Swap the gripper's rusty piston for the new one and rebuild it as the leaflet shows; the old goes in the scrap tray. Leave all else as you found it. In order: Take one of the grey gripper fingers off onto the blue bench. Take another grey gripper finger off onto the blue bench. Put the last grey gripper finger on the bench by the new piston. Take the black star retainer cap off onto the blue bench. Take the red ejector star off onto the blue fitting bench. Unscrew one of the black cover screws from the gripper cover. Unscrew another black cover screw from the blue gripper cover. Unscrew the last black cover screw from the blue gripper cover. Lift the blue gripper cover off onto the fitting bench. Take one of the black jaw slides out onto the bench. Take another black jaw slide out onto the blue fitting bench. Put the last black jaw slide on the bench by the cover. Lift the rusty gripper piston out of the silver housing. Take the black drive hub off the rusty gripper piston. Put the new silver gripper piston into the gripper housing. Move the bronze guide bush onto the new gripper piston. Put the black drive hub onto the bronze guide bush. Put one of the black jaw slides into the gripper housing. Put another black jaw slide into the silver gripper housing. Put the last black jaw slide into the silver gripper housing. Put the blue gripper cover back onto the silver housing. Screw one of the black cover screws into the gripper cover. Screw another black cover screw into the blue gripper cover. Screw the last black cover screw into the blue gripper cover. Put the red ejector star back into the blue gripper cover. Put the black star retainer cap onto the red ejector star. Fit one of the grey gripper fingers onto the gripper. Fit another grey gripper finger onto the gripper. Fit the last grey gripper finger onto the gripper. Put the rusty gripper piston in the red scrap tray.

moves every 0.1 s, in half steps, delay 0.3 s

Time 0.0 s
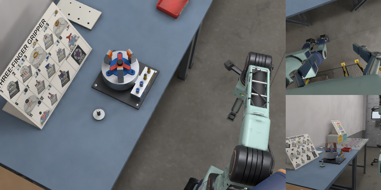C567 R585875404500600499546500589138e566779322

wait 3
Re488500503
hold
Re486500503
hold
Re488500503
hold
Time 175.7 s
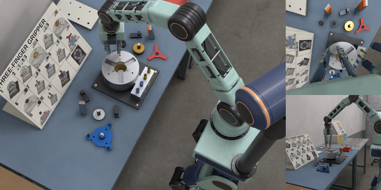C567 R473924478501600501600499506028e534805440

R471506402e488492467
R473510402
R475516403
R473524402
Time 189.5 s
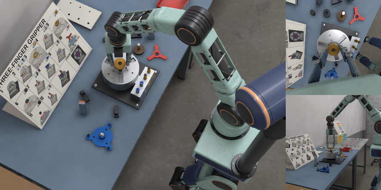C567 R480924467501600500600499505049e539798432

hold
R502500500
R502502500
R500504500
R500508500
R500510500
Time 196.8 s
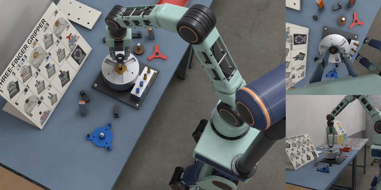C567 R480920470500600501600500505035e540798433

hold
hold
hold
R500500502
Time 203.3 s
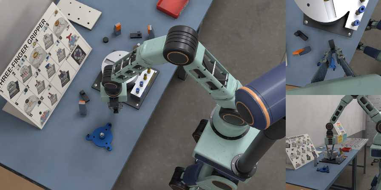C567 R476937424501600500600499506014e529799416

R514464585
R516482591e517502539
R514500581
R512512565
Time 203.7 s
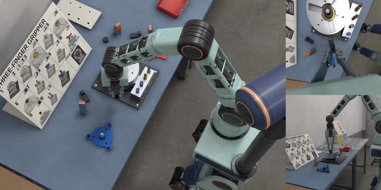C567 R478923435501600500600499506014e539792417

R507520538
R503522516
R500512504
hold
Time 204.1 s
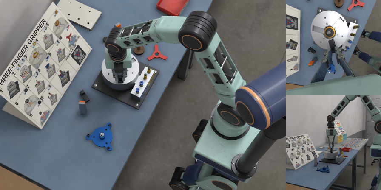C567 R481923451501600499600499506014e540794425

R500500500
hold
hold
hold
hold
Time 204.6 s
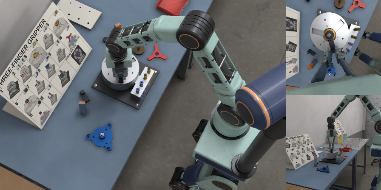C567 R481926452501600500600499506014e539795426

R500502500
R500504500
R500508500
R500510500
R500510500
R500508500
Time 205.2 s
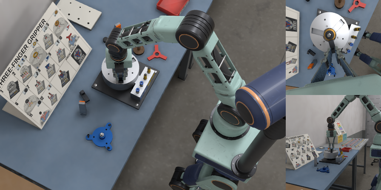C567 R481926452501600500600499506014e539795426

R500508500
R500510500
R500510500
R500508500
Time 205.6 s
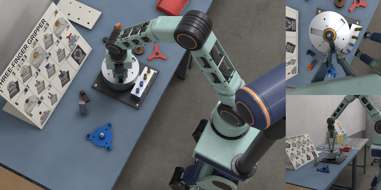C567 R481929452501600500600499506014e537796427

hold
hold
hold
R502502500500500500514
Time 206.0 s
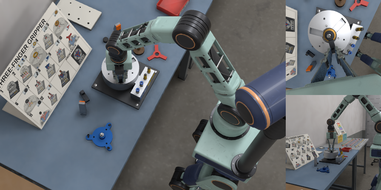C567 R481931452501600500600499506014e537797427

hold
hold
hold
R500496498
R500480498
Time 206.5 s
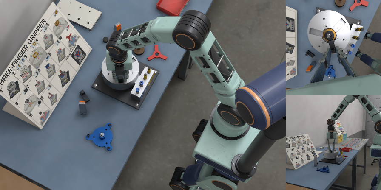C567 R481931452501600500600499506027e537797427

R498462500
R490454501500496500500
R478458498500490500500
R449478493500482500500
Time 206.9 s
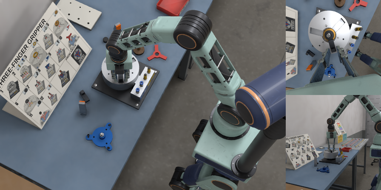C567 R481928452501600500600499506028e537797427

R423498489500476500500
R409522488500472500500
R405538486500470500500
R407550486500470500500
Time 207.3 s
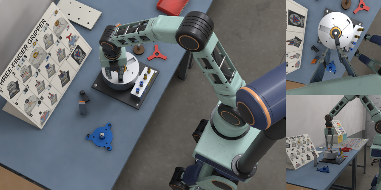C567 R473921451501600500599499515028e538795425

R409556486500470502500
R419564489500470502500
R433568491500472502500
R458560495500480502500
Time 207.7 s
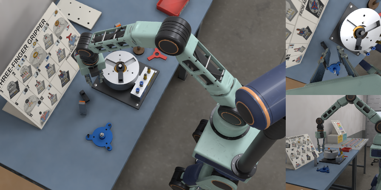C567 R453930448502600500593498537028e524808429

R478544498500486504500
R492522501500492504500
R498506500
hold
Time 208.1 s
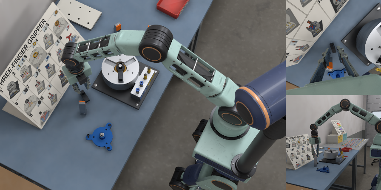C567 R441943446502600500585498553028e512823431

hold
R500510502500498500500
R498518502500496500500
R498526500500496500500
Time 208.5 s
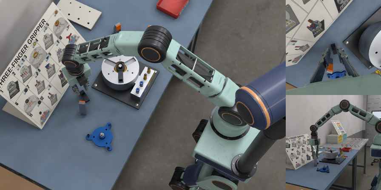C567 R440945446501600500584499555028e511825431

R500528500
R500524500
R500518500
hold
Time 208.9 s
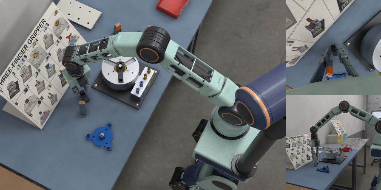C567 R440949446501600500582499557028e510827432

R500502500
R500500500500500500472
hold
hold
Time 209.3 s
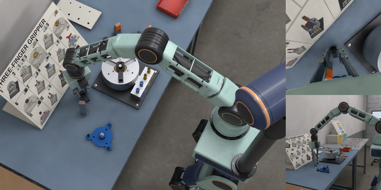C567 R440952446501600500582499557028e509829432

hold
hold
hold
hold
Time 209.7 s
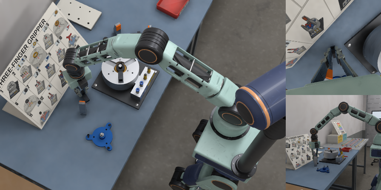C567 R440952446501600500582499557014e509829432

hold
R500482500500496500500e508490505
R502458502500492500500e516476505
R507430508500486500500e526460504
R515414513500480500500e536450506
R528410526500476500500
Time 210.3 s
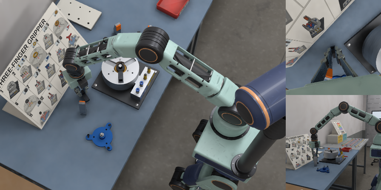C567 R440950446501600500581499558014e509828432

R543416543500474500500
R556428554498474498500
R564442562498474498500
R569458565500474498500
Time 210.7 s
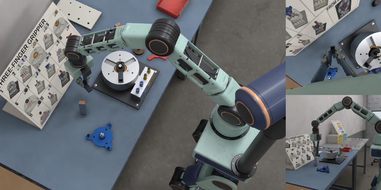C567 R444932451500600501571500570014e517818433

R569472567500476500500
R560492558500478500500
R547512547500482498500
R528530526500488498500
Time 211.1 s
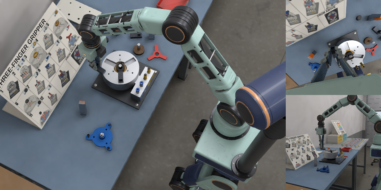C567 R458921464500600500556500583014e529808439

R511534511500492498500
R504522502
R500506500
hold
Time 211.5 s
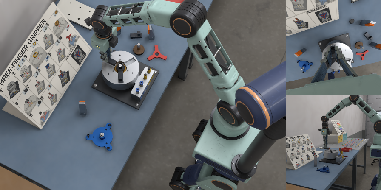C567 R467924473501600499546500589014e536807444

hold
R500500500
R500502500
R502504500
R502508500
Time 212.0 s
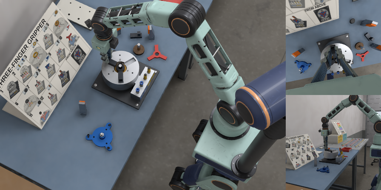C567 R467926473501600500545500589014e535808444

R500510500
R500510500
R500510500
R500510500
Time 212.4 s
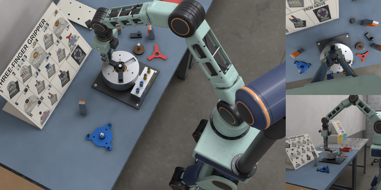C567 R467927473501600500545500589014e535808445

R500508500
R500508500
R500508500
hold
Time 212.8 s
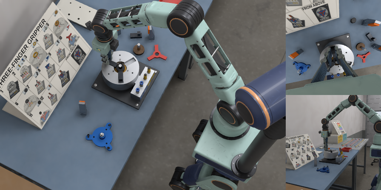C567 R467930473501600500545500589014e534810445

hold
R500500500
hold
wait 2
R500500500500500500514
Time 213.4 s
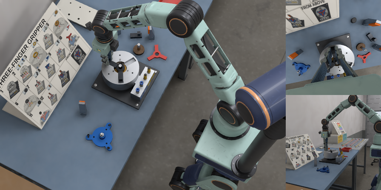C567 R467931473501600500545500589014e533810445

hold
hold
hold
R500494500
R500476500
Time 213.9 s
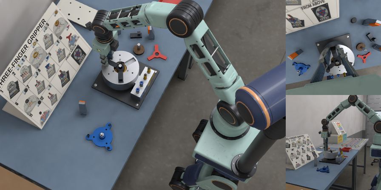C567 R467931473501600500545500589028e533810445

R502460504500498500500
R507448510500494500500
R515454521500488500500
R531474542500484500500
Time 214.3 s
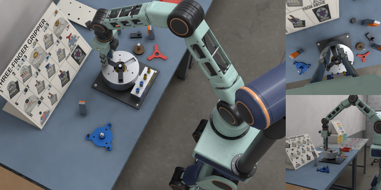C567 R467927473501600500545500589028e534809445

R546502561500482500500
R555524576500478500500
R558538580500476500500
R555546578500476500500
